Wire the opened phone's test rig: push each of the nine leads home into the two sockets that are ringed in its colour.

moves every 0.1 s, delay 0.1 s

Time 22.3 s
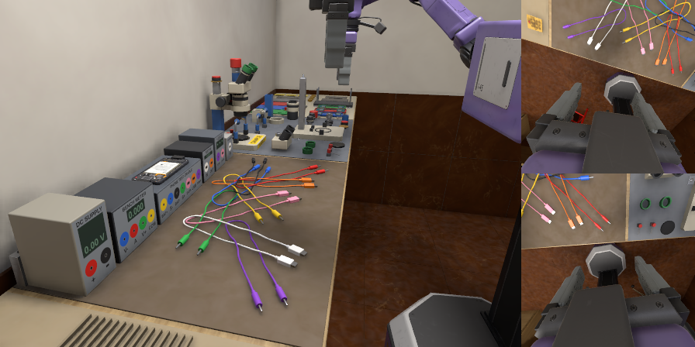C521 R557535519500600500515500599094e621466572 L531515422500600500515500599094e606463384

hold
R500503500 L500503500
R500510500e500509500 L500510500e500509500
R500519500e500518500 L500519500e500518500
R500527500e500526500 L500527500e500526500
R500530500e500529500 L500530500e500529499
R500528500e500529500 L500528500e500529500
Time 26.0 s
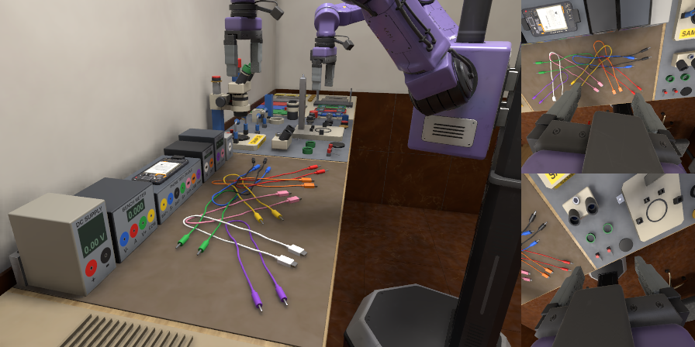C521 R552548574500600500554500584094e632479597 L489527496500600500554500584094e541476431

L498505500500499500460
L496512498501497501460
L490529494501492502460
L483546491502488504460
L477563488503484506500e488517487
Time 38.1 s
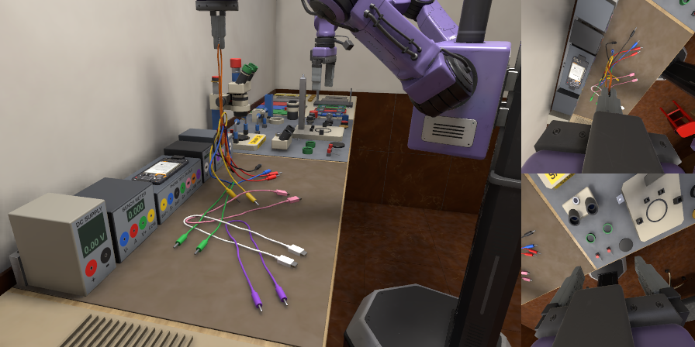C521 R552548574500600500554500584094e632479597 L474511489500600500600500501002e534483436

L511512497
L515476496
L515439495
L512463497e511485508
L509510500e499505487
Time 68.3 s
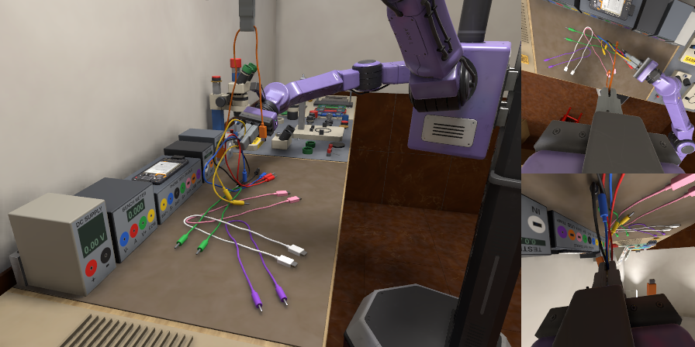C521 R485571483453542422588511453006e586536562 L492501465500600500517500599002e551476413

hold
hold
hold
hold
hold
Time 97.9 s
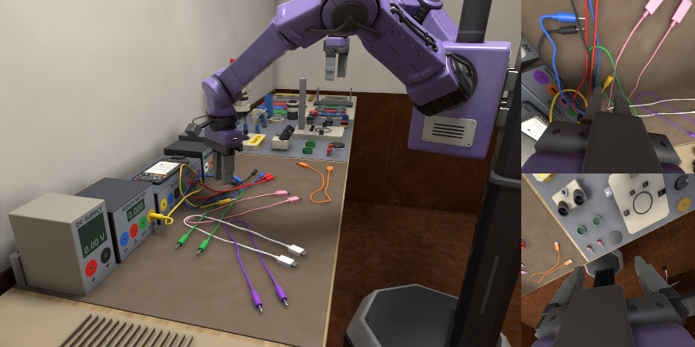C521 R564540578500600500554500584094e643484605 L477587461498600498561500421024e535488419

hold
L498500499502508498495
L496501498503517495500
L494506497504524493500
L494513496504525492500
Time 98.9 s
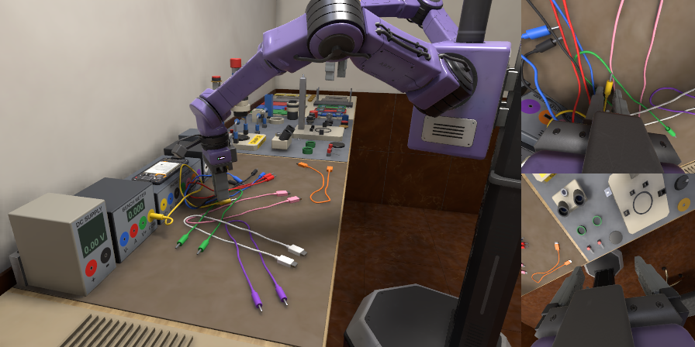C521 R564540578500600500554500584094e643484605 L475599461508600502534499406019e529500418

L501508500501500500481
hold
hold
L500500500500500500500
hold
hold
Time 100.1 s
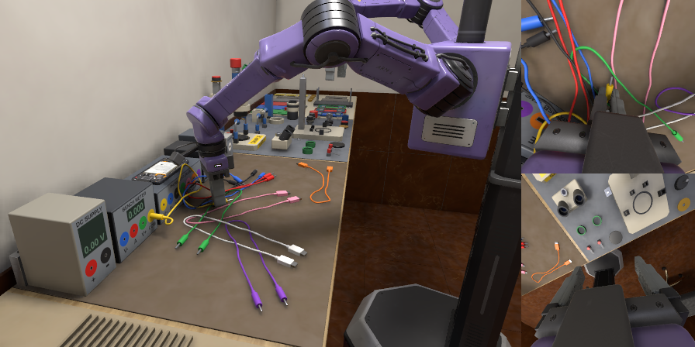C521 R564540578500600500554500584094e643484605 L472601459508600503534500406011e528502419

L492471497500498501500
L496457497500495501500
L497453495499485501500
L497459492499473500500
L496474487499460500500
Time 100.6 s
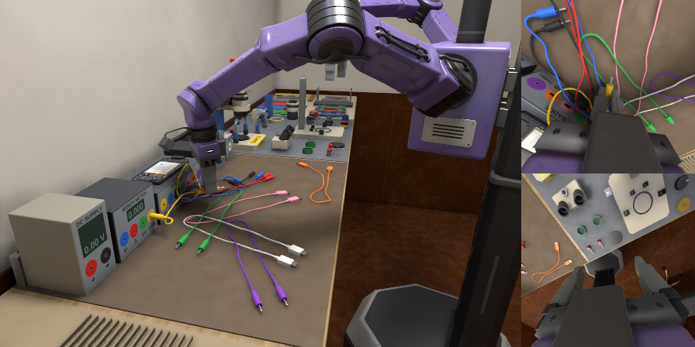C521 R564540578500600500554500584094e643484605 L469588457506600503542500409011e531497417

L494487484499450501500
L493495482499444501500
L493498482498442501500e505486506
L493499482498441501500
L493500482498441501500
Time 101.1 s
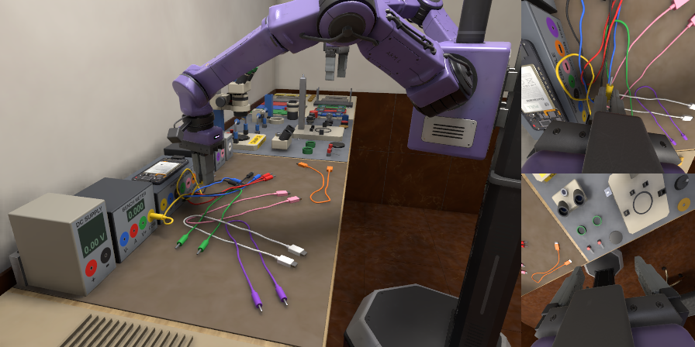C521 R564540578500600500554500584094e643484605 L466583451502600505590500457011e534491418

L493500481498441500500
L493500481498441500500
L493499481498441500500
L494500481498441499500
L493500482498441499500
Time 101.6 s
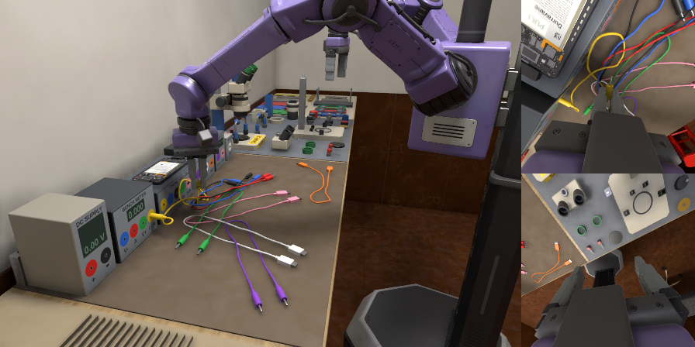C521 R564540578500600500554500584094e643484605 L464583444499600503593500536011e535486425

L493500482498441499500
L490499484498444499500
L487500486499448499500
L484503491499461499500
L482508496500474500500
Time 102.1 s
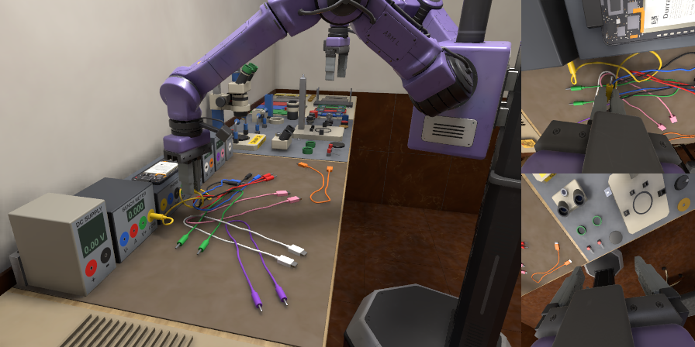C521 R564540578500600500554500584094e643484605 L459583437500600500537500593011e532486433

L485518499500487500500
L490525501
L496525500500498500500
L498519500
L500511500
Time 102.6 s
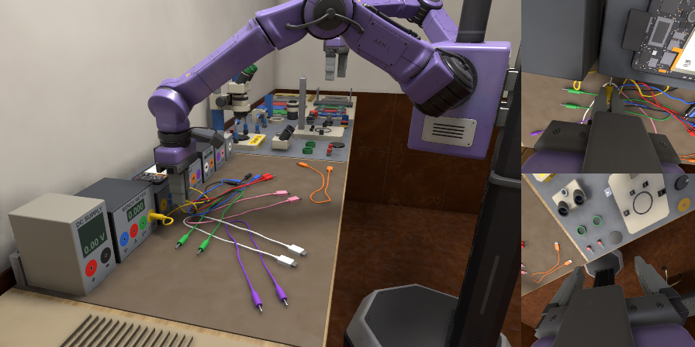C521 R564540578500600500554500584094e643484605 L455590437500600500526500597011e527493436

hold
hold
hold
hold
L497500501
L494500502
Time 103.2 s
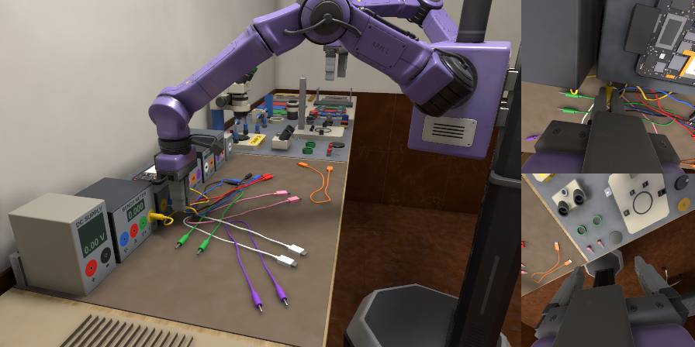C521 R564540578500600500554500584094e643484605 L455592437500600500526500597011e527494436

L491500502
L490499502
L493500502
hold
hold
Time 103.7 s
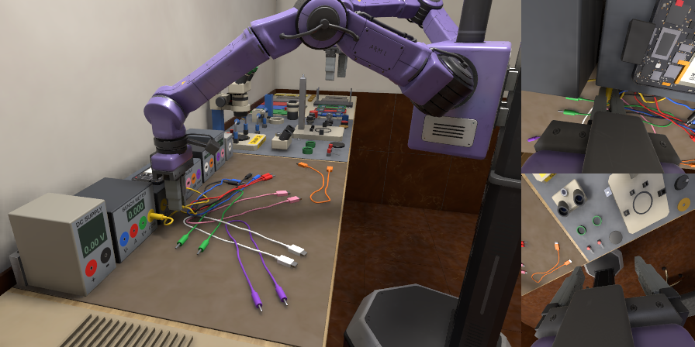C521 R564540578500600500554500584094e643484605 L453592438500600500526500597011e525496437

hold
L496500501
L493500502
L487500503
L482500505
L483500505
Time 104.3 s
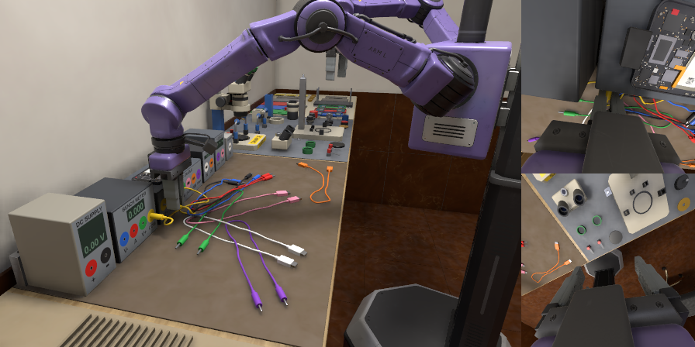C521 R564540578500600500554500584094e643484605 L451592438501600500526500597011e524499437

L484501504
hold
hold
L492501502
L495501501
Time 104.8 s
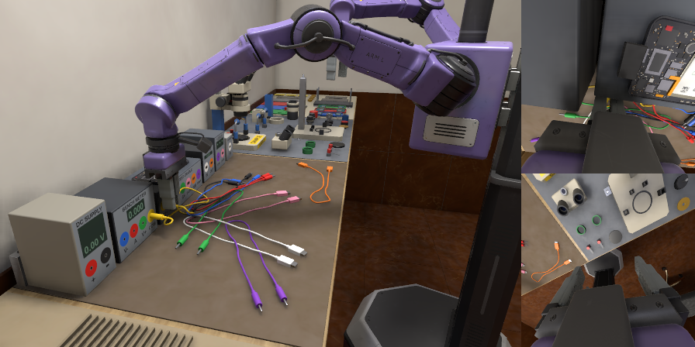C521 R565540578500600500554500584094e643484605 L450592438502600499526500597011e523502438

L498501501
L501500500
L501500500
hold
hold
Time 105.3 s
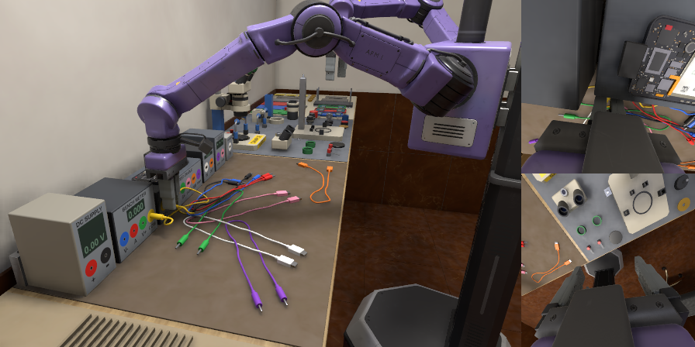C521 R564540578500600500554500584094e643484605 L450592439500600500526500597011e524499438

hold
hold
hold
L501500500500500500510
L501500500500500500508
hold
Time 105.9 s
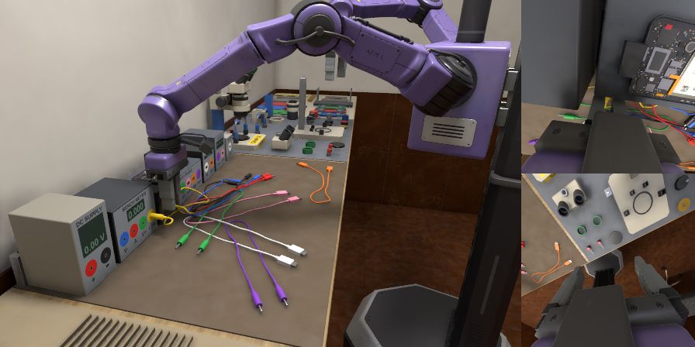C521 R564540578500600500554500584094e643484605 L450592438500600500526500597019e524499437

hold
L500498500
L500494500
L503487499
L508478498500499500500
L514475498500494500500
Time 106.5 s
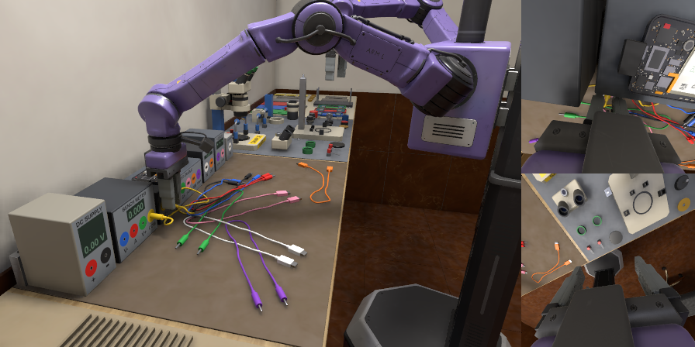C521 R564540578500600500554500584094e643484605 L450590438500600500526500597019e526496437

L520477500500486500500
L524484503500475500494
L526492507500462500500
L526497509500452500500
L526499511500446500500
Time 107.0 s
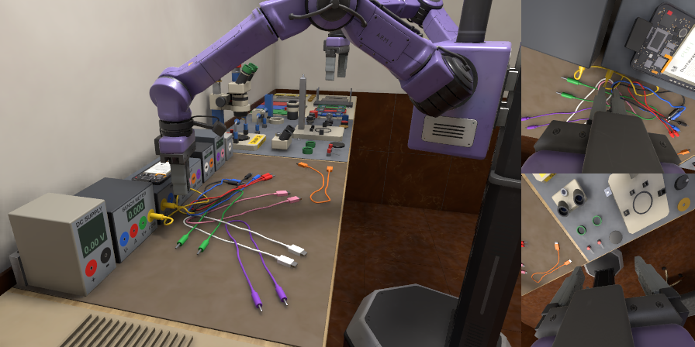C521 R564540578500600500554500584094e643484605 L459583440499600500490500600013e532485440

L526499512500444500500e513482524
L526499512500443499500e513484525
L526501512500443499500e513486527
L526502513501443500500
L525506513500445500500
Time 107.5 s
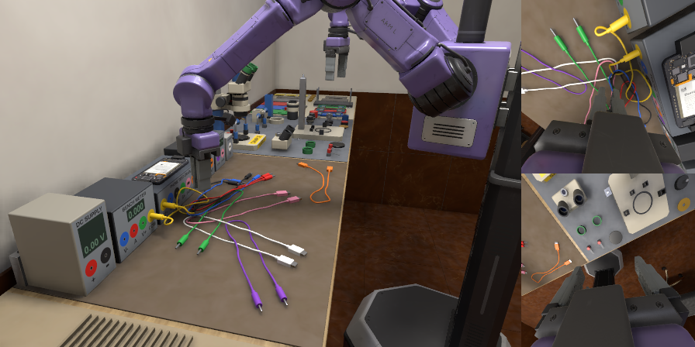C521 R564540578500600500554500584094e643484605 L469583444500600500423500564013e537479450

L524510512500448500500
L519511509500457500500
L514510506500469500500
L508507503500482500500
hold
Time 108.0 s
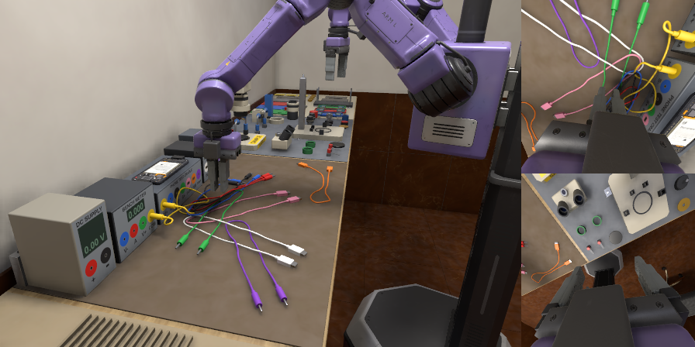C521 R564540578500600500554500584094e643484605 L476587448500600500401500516013e540477459

hold
hold
hold
L501505501501505500500
L503513502501510500500
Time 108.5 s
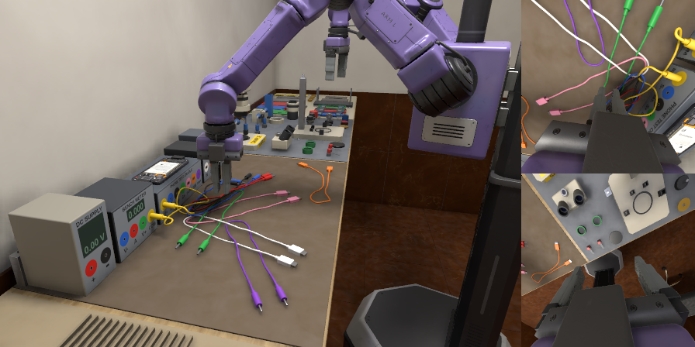C521 R564540578500600500554500584094e643484605 L477588448500600500401500512013e540478460

L504528502500514500500
L504539502500515500500
L503539501500512499500
L501530501
L501517500500503500500
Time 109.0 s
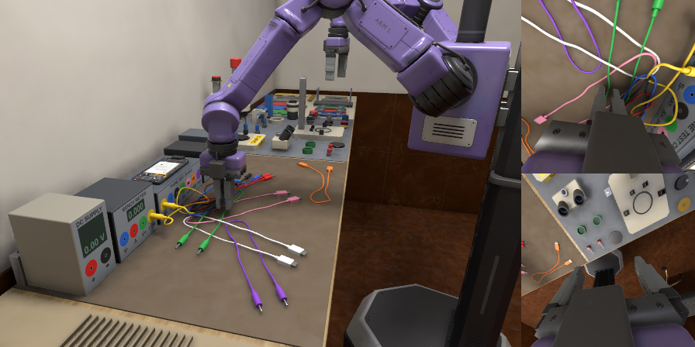C521 R564540578500600500554500584094e643484605 L478600449501600500404501529013e534483458

hold
L501502500
hold
hold
L500500500500500500488
L500500500
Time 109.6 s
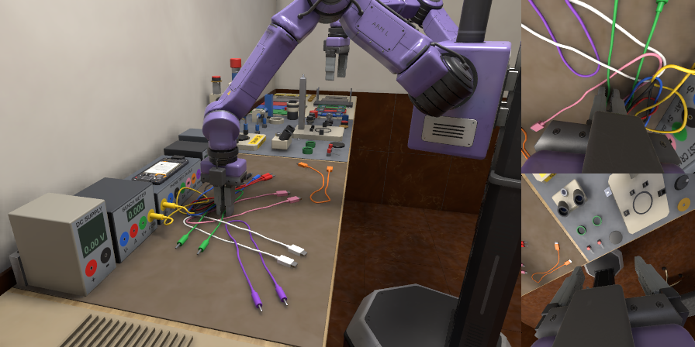C521 R564540578500600500554500584094e643484605 L478602449500600500405500530013e534484458

hold
hold
hold
hold
L500497500
L500492501
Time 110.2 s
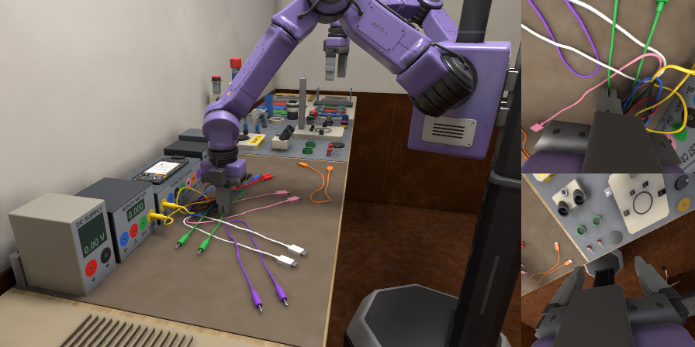C521 R564540578500600500554500584094e643484605 L478602449500600500405500530003e534484458

L501479502501500500500
L502465504502500500500
L506449510505500499500
L510438517508501497500
L515432526511501496500
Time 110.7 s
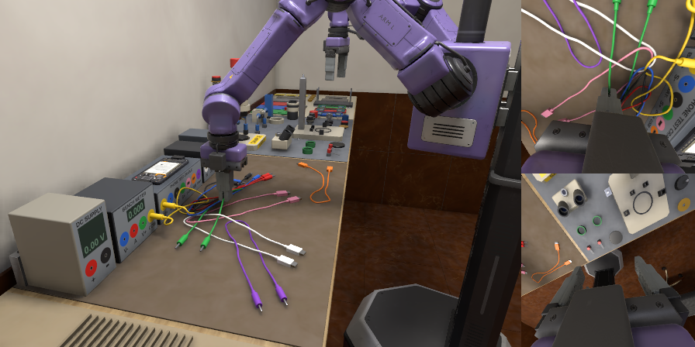C521 R564540578500600500554500584094e643484605 L480588451501600504405499530003e541476456

L518431532514502495500
L520436535516503494500
L520444536517503494500
L519459533516503494500
L516474529514502495500
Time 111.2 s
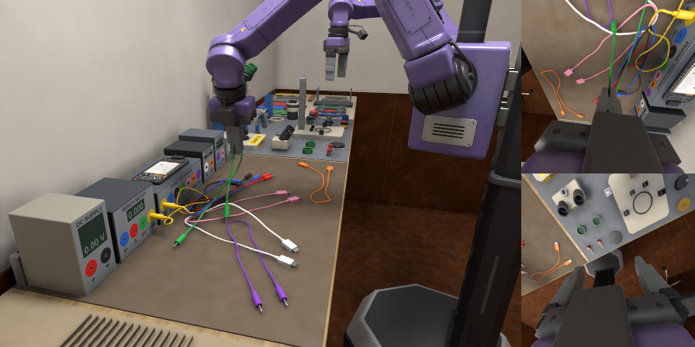C521 R564540578500600500554500584094e643484605 L487564464508597524406499533003e553465449

L512487521510501496500
L507494514506501497500
L504498507
hold
hold
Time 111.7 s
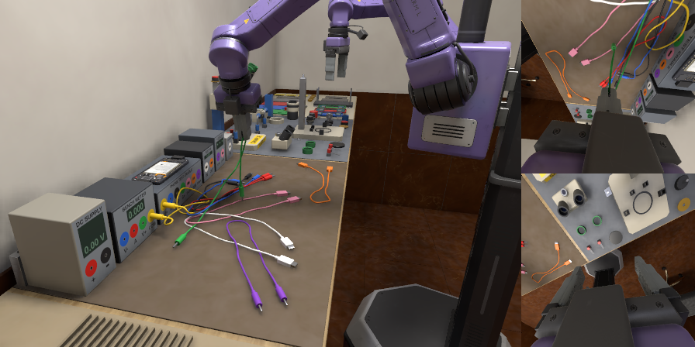C521 R564540578500600500554500584094e643484605 L490561470512594532406500534003e554464446

hold
hold
hold
hold
hold
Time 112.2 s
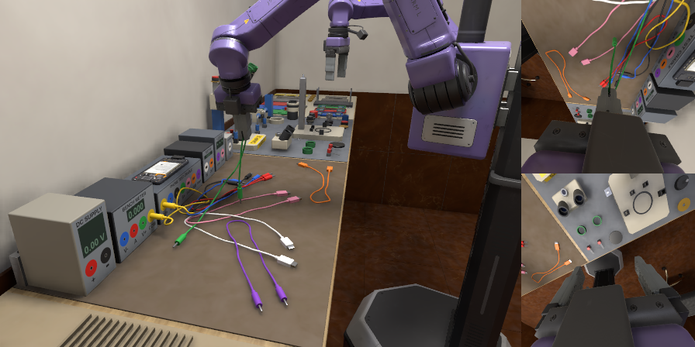C521 R564540578500600500554500584094e643484605 L490561470512594532406500534003e554464446

hold
hold
hold
hold
L502499497500503500500
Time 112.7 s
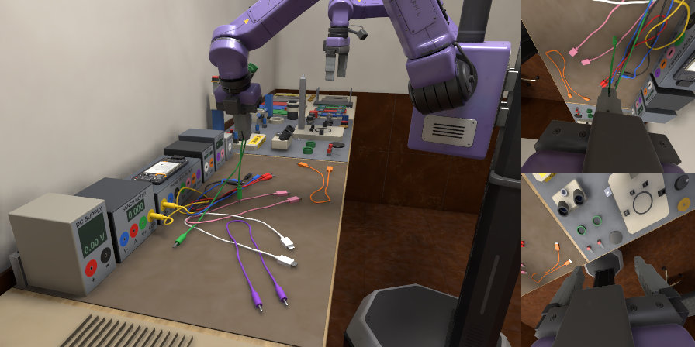C521 R564540578500600500554500584094e643484605 L490561470512594532406500534003e554464446

L504499494500508500500
L508497487499518501500
L511495482498525501500
L511495483498525501500
L510498487498520501500
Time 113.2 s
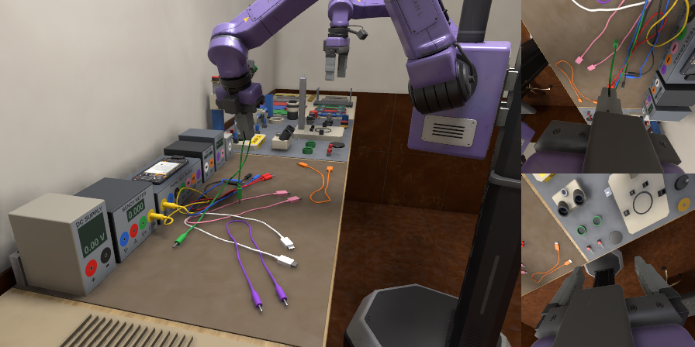C521 R564540578500600500554500584094e643484605 L493560465517595528416500554003e555464443

L508507494498512501500
L508518501497506502500
L513535512495502503500
L520550521493501506500
L529562531490500508500
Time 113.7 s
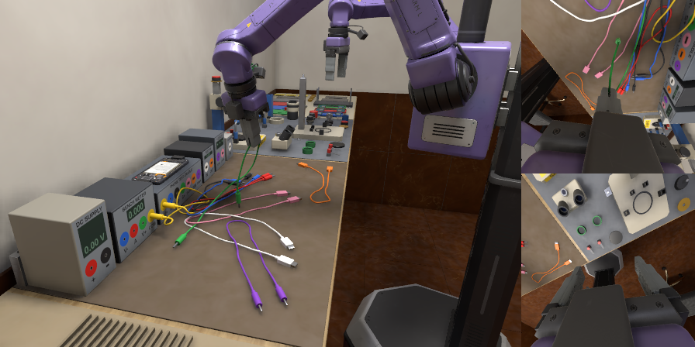C521 R564540578500600500554500584094e643484605 L497568466517596521422500563003e554464446

L535568536488500510500
L538569539487500511500
L538566538488500510500
L532555532490500509500
L525541524492500507500
